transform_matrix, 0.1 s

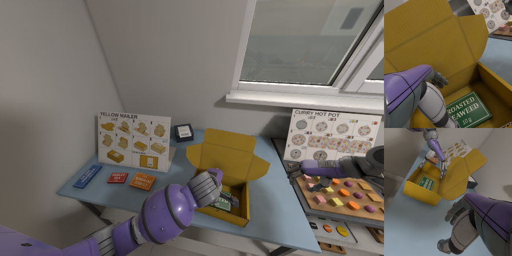R 481 -317 940, 1 0 -100, 33 94 0, 42, tips 15 18 124, 21 75 125, 4 75 126, -13 76 122. L 425 -17 879, 4 -14 -99, -100 7 -5, 95, tips 15 8 124, 21 -102 125, 4 -102 125, -13 -102 122. Base. Camera 139 20 1396, 78 19 -60, 24 -97 0
right matrix: -0.943 0.334 0.005 0.481 0.334 0.943 0.001 -0.317 -0.004 0.003 -1.000 0.940; gripper: 0.042; thumb: 0.015 0.018 0.124; index: 0.021 0.075 0.125; middle: 0.004 0.075 0.126; ring: -0.013 0.076 0.122
left matrix: -0.075 -0.996 0.042 0.425 -0.987 0.068 -0.145 -0.017 0.141 -0.052 -0.989 0.879; gripper: 0.095; thumb: 0.015 0.008 0.124; index: 0.021 -0.102 0.125; middle: 0.004 -0.102 0.125; ring: -0.013 -0.102 0.122
base: 0.000 0.000 0.000

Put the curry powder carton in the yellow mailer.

right matrix: -0.943 0.334 0.005 0.481 0.334 0.943 0.000 -0.316 -0.005 0.002 -1.000 0.940; ring: -0.013 0.075 0.122
left matrix: -0.077 -0.995 0.058 0.425 -0.988 0.068 -0.140 0.029 0.136 -0.069 -0.988 0.890; gripper: 0.096; ring: -0.013 -0.103 0.122
